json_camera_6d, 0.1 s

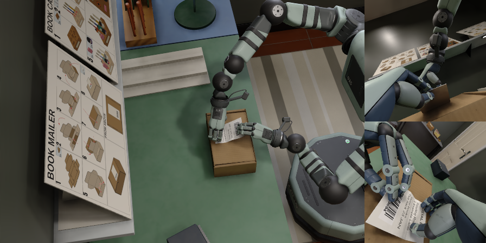R 138 43 1845, 7 57 82, -26 80 -53, 36, tips 13 14 104, 18 63 105, 4 62 105, -11 64 102. L 211 20 1828, -82 -10 57, 52 29 80, 0, tips 12 -35 103, 18 -42 105, 3 -45 105, -10 -44 101. Base. Camera 1653, -7 -55 -83
{"right": {"position": [0.138, 0.043, 1.845], "rotation": [0.962, 0.179, -0.207, -0.265, 0.802, -0.535], "gripper": 0.036, "thumb": [0.013, 0.014, 0.104], "index": [0.018, 0.063, 0.105], "middle": [0.004, 0.062, 0.105], "ring": [-0.011, 0.064, 0.102]}, "left": {"position": [0.211, 0.020, 1.828], "rotation": [0.249, -0.950, 0.186, 0.523, 0.294, 0.800], "gripper": 0.000, "thumb": [0.012, -0.035, 0.103], "index": [0.018, -0.042, 0.105], "middle": [0.003, -0.045, 0.105], "ring": [-0.010, -0.044, 0.101]}, "base": [0.000, 0.000, 0.000]}

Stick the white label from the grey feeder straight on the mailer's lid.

{"right": {"position": [0.139, 0.046, 1.852], "rotation": [0.961, 0.178, -0.212, -0.266, 0.804, -0.532], "gripper": 0.035, "thumb": [0.013, 0.016, 0.104], "index": [0.018, 0.063, 0.105], "middle": [0.004, 0.064, 0.106], "ring": [-0.011, 0.064, 0.102]}, "left": {"position": [0.211, 0.018, 1.827], "rotation": [0.250, -0.950, 0.186, 0.523, 0.294, 0.800], "gripper": 0.000, "thumb": [0.013, -0.034, 0.103], "index": [0.018, -0.042, 0.105], "middle": [0.003, -0.046, 0.105], "ring": [-0.010, -0.046, 0.101]}, "base": [0.000, 0.000, 0.000]}
